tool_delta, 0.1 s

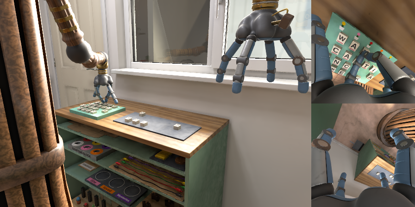R 273 99 578, 0 100 0, -69 0 73, 195, tips 0 -110 179, 109 0 179, 0 109 179, -109 0 179. L -351 357 1404, 0 100 0, 72 0 70, 0, tips 0 7 179, 138 0 165, -1 -9 180, -139 0 163. Base. Camera 419, 0 26 96, 100 1 0

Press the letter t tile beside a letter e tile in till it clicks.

R500499500 L494501511500499500500t500498498i504500496m500504498r501500500 B500500500
